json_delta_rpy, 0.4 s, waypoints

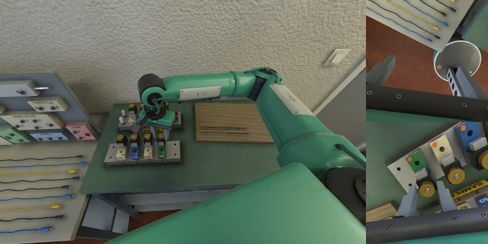R 459 -57 114, -1 0 -100, 59 81 -1, 35. L 382 449 290, 0 0 -100, 0 -100 0, 110. Base. Head -20 49. Camera 128 -25 559, 62 -23 -75, -34 -94 0

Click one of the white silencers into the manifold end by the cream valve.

{"right": {"position": {"x": -4.8, "y": -20.5, "z": 33.6}, "rotation": {"roll": 0.0, "pitch": 0.0, "yaw": 0.8}}, "left": {"position": {"x": 0.2, "y": 0.4, "z": -0.2}, "rotation": {"roll": 0.1, "pitch": -0.1, "yaw": 0.0}}, "base": {"forward": 0.0, "left": 0.1, "turn_left": 0.0}}
